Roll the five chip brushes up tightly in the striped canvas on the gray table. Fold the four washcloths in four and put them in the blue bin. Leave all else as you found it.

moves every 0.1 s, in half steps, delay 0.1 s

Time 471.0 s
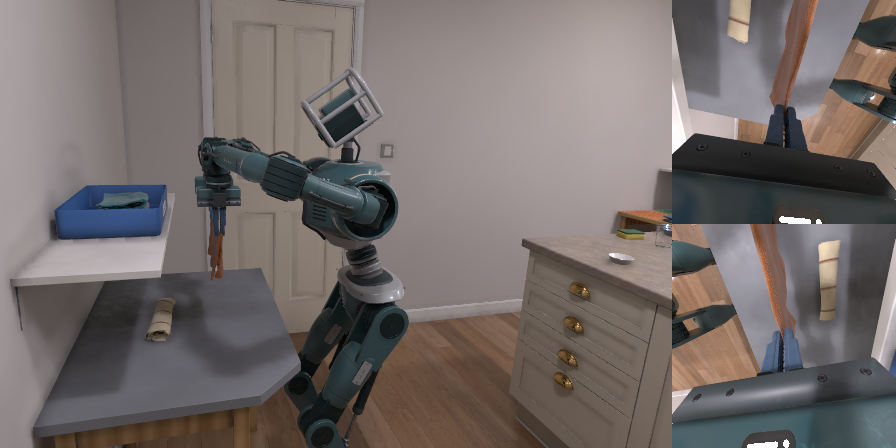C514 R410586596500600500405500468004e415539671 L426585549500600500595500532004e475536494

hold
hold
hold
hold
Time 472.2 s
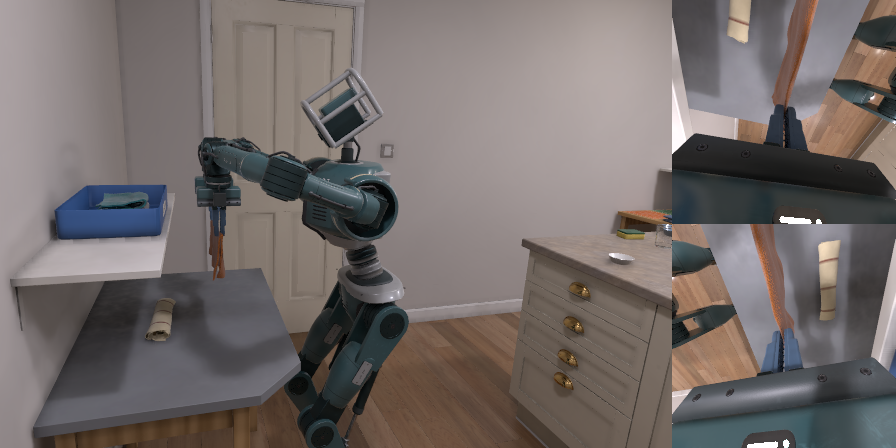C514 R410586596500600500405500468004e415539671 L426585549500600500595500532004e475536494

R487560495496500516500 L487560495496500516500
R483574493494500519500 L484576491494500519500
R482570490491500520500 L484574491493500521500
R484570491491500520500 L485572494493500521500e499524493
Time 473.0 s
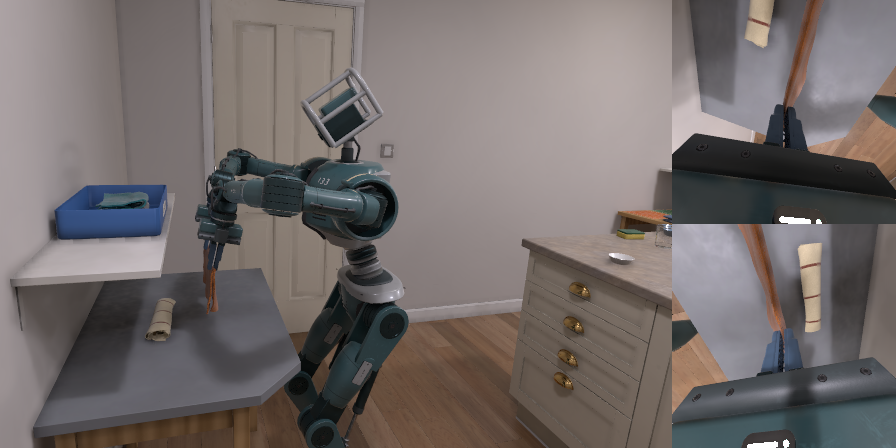C514 R405611594477597493408476469004e413550673 L421610547478597492592524532004e475545491

R483550493494500515500 L483550493494500515500
R482550492496500516500 L483550493496500516500
R483548493496500516500 L483548493496500516500
R487542495495500513500 L487542495497500512500
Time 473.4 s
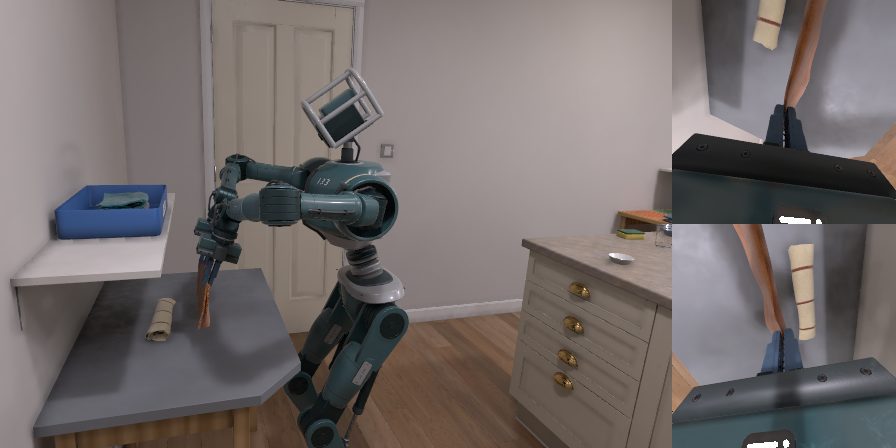C514 R401621592468594489411467469004e412555672 L417619545468594489589534531004e474551490

R490536498496500509500 L490536498497500507500
R492534499497500507500 L492534499497500507500
R494532498498500506500 L494532498497500507500
R496530498498500506500 L498528499497500507500e494512504
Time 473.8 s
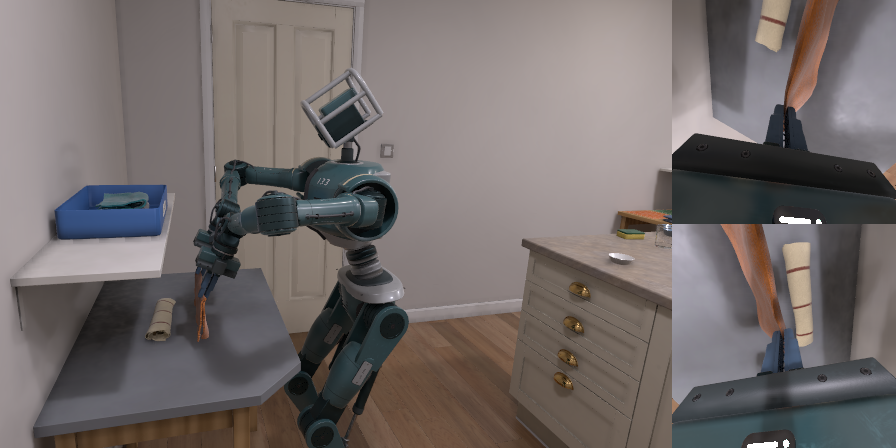C514 R399631591460591486414458470004e412560671 L415629544460591486586542530004e472556491

R500526500498500506500 L502526501498500506500e497512501
R502524501498500506500e499512497 L502526501500500504500e497512503
R506524502 L504524502498500504500e497516501
R512518503499500502500 L512518503498500504500e497508503
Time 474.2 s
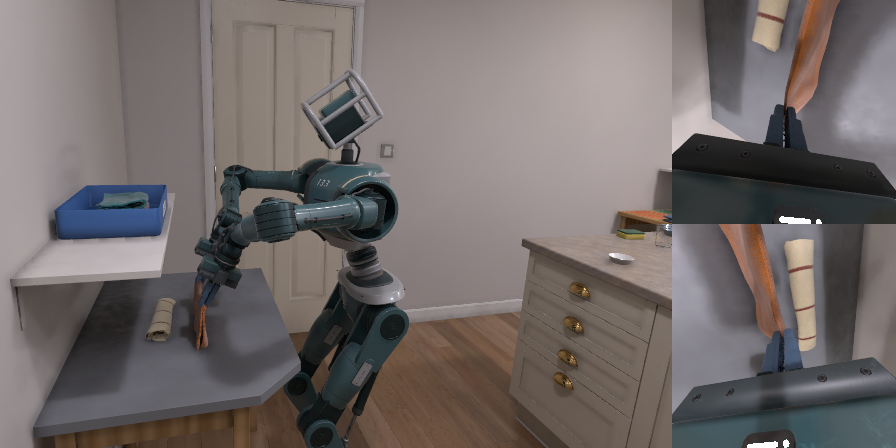C514 R399637591457589485416454471004e412564671 L415635544457589485584546529004e471559492

R522518509 L523518508e501512498
R527512509 L525512508e501512498
R525512508 L525512508e501510498
R516508504 L516508504
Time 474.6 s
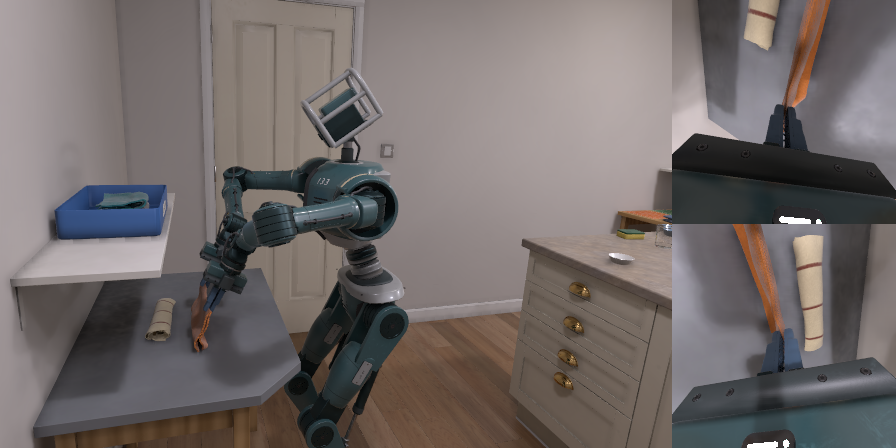C514 R402640593456588484416453471004e412565671 L418639546456588485583547529004e471561492

hold
hold
hold
hold
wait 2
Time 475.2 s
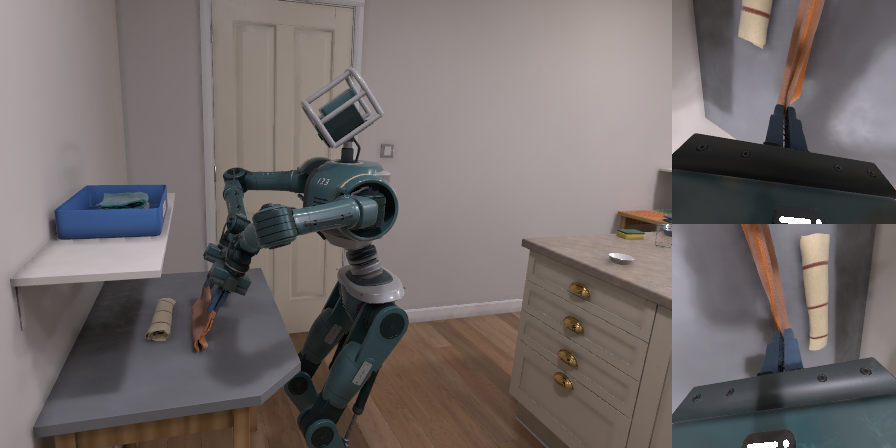C514 R404641593456589484416454471004e412566671 L420640546456588485583547529004e471562492

hold
R504492502 L504492500
R507484503 L508484501
R509480504 L509480504
R509482504 L509482504
R513488505 L514486504
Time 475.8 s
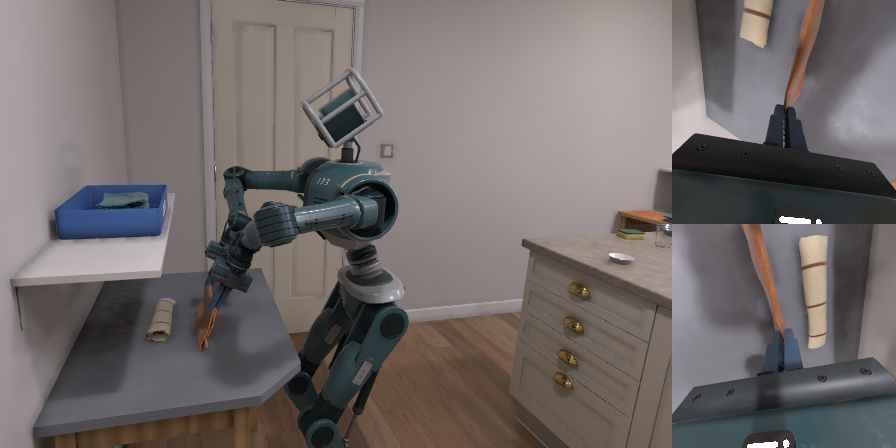C514 R406639594456588484416453471004e412565671 L422637547456588485583547529004e472561491

R518492508 L519492506
R523494508501500503500 L521494507
R523496508 L521496507
R523502508 L521502507
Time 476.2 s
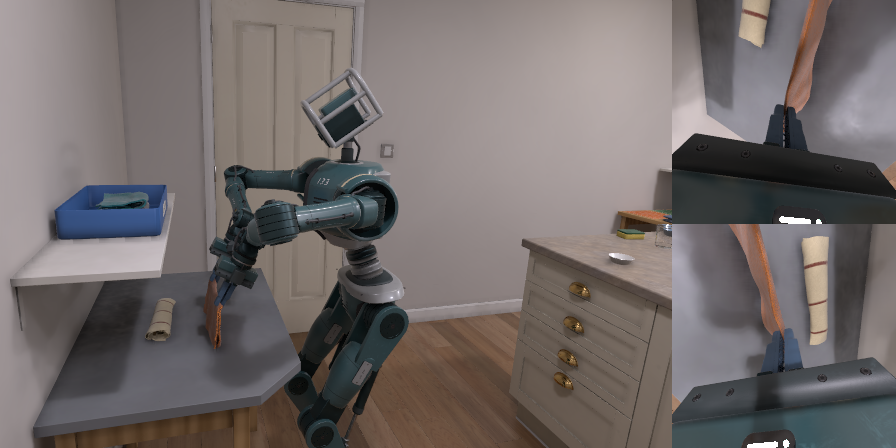C514 R409636595456588484417453471004e412564672 L425635548456588485583547529004e472560491

R520510509 L523508508
R520514509 L522512509
R521512507 L520512509
R514508504 L514508504
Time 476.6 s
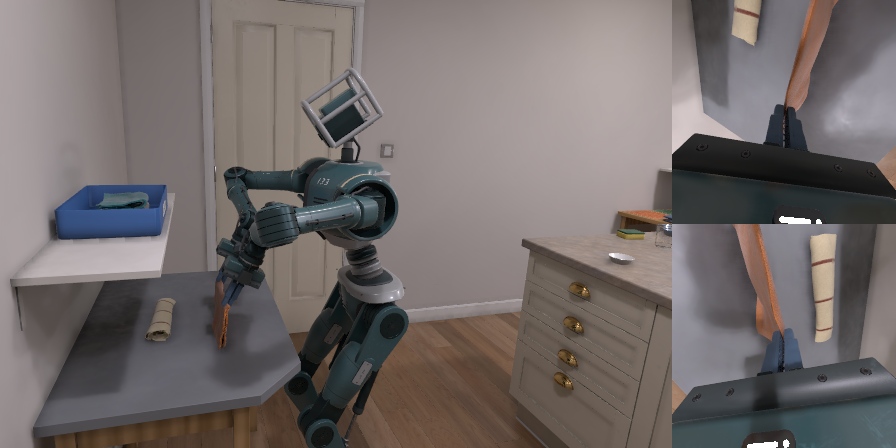C514 R414638597455588485417453471004e412566672 L430636549456588485583547529004e472561491

hold
hold
hold
hold
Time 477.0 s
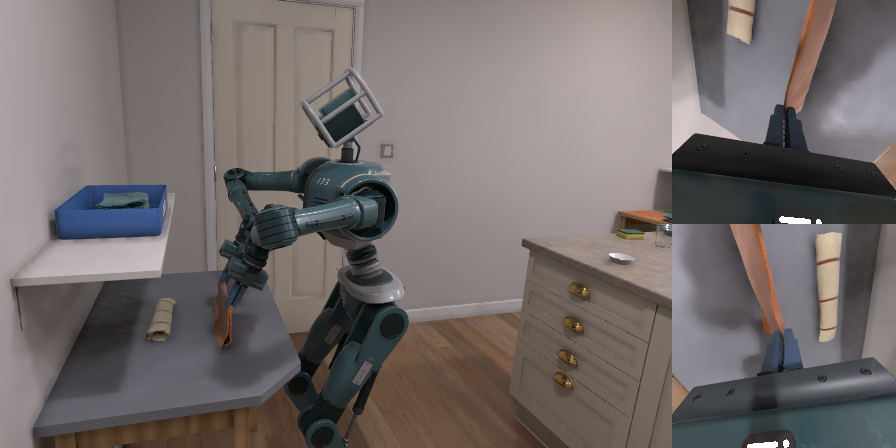C514 R416639597455588485417453471004e412567672 L432637550456588485584547529004e472562491

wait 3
R504488502 L504488502
R507476503 L507476503
R509470504 L510472502e503478497
R509470504e499478502 L508472501e503478499
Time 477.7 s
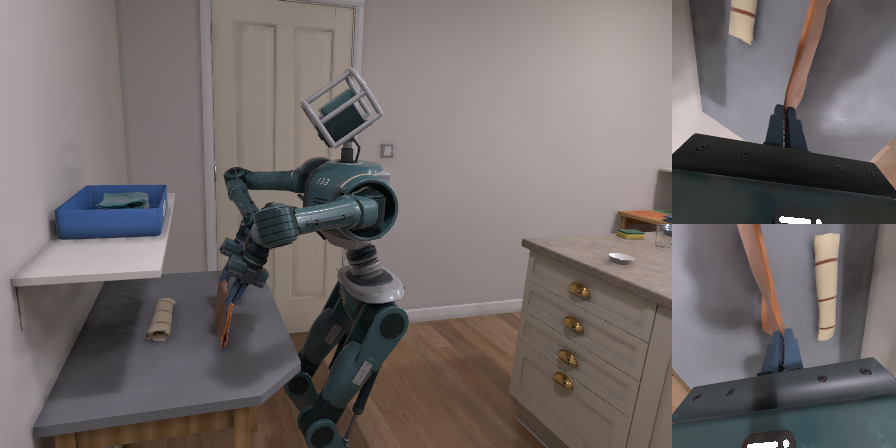C514 R416636597455588485417453471004e412565672 L432635550456588485583547529004e472561490

R500472500 L498472499e503478497
R493474497 L490472498
R487476495 L487476495
R484476496 L485476494
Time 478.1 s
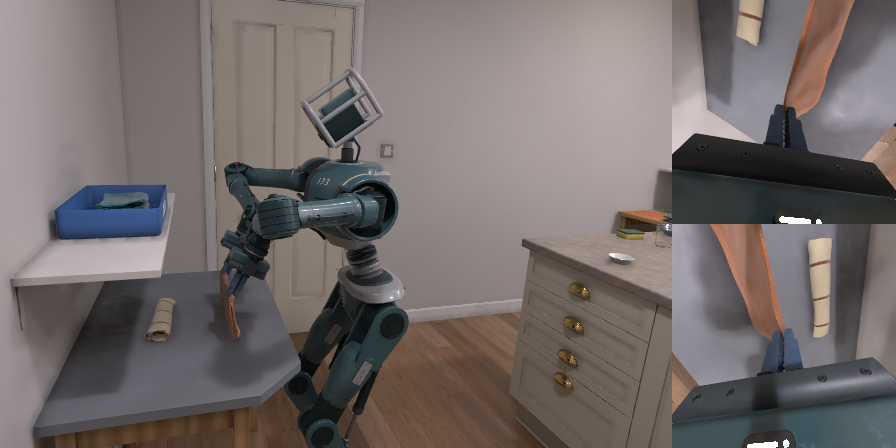C514 R417630597455588485417453471004e412561672 L432629550456588485583547529004e473556490

R472482490 L472482490
R458492486 L460492487
R452498484 L452498484
R452498484 L452498484
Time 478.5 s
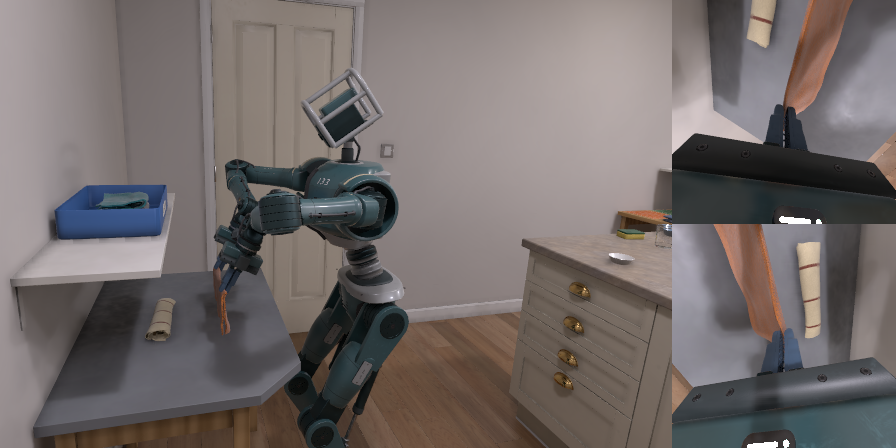C514 R411627595455588485417453471004e412559673 L427625548456588485584547529004e474554490

R453496482 L452498484
R455496483 L455498483
R462500486 L461502485
R468504489 L468506489
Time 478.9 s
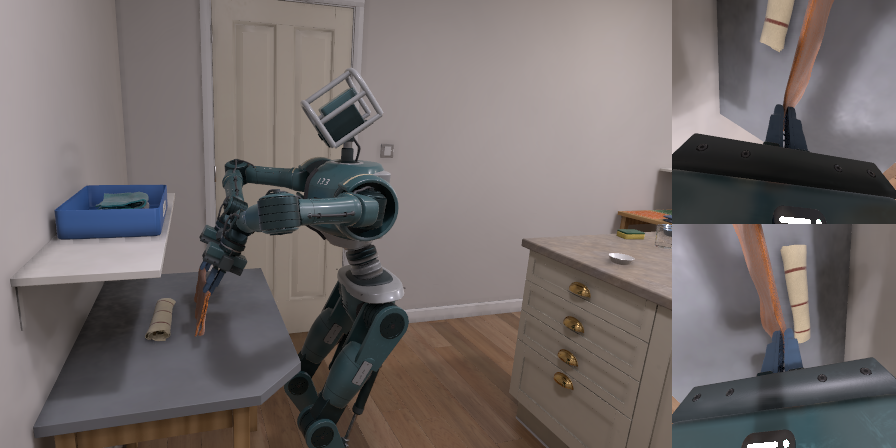C514 R401626592456588485417453471004e412559672 L416625545456588485584547529004e473554490

R472508490e499498493 L471506492e493498506
R473506491 L473506491
R483502495 L484504496
L496502498
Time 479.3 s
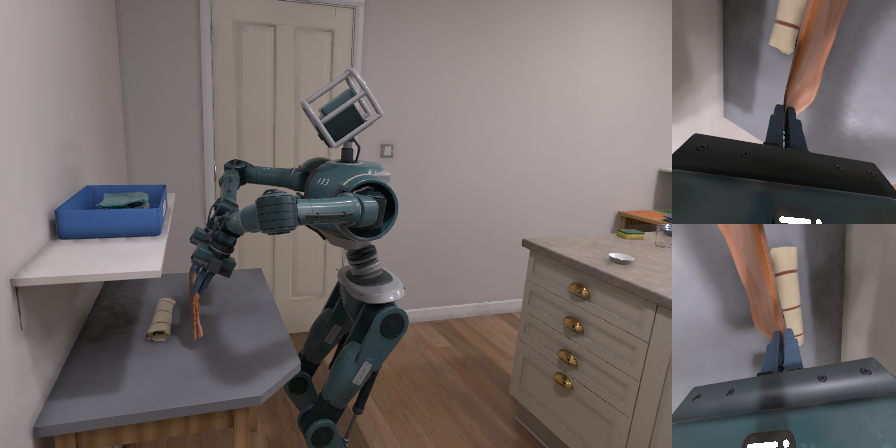C514 R394628590455588485417453471004e412559670 L410626542456588485583547529004e472554491

hold
hold
hold
hold
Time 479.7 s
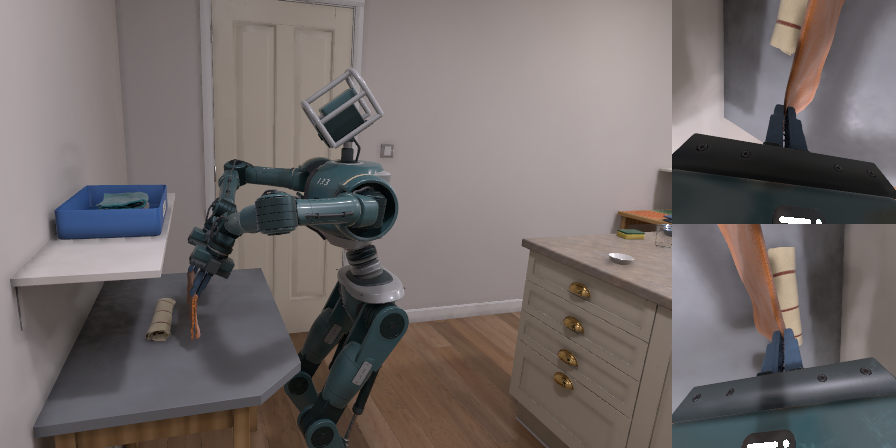C514 R393628589455588485417453471004e412559670 L409626542456588485583547529004e472555491

hold
hold
hold
hold
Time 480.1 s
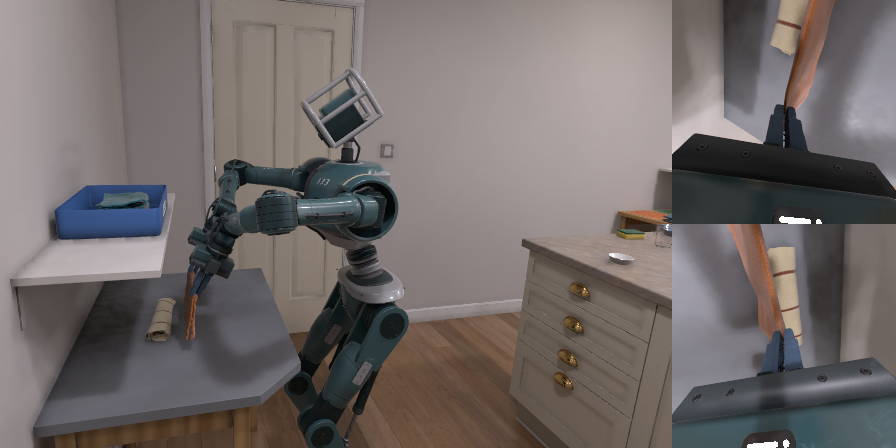C514 R394628589455588485417453471004e412559670 L409626542456588485583547529004e472555491

hold
hold
hold
hold
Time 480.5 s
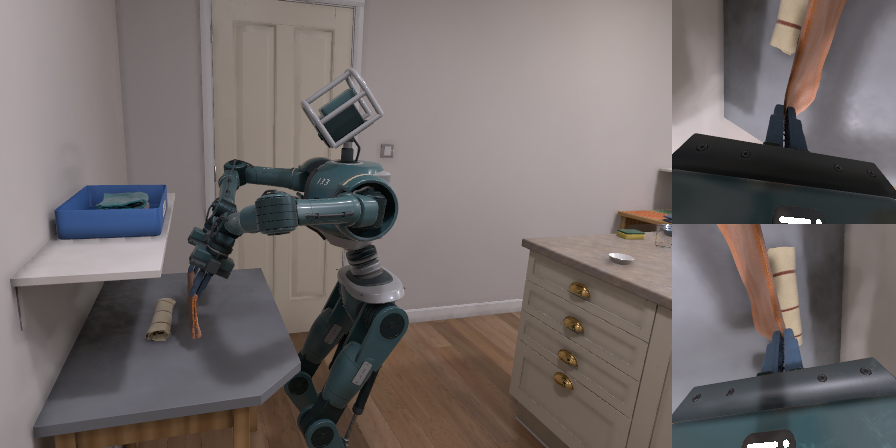C514 R394628589455588485417453471004e412559670 L409626542456588485583547529004e472555491

hold
hold
hold
hold
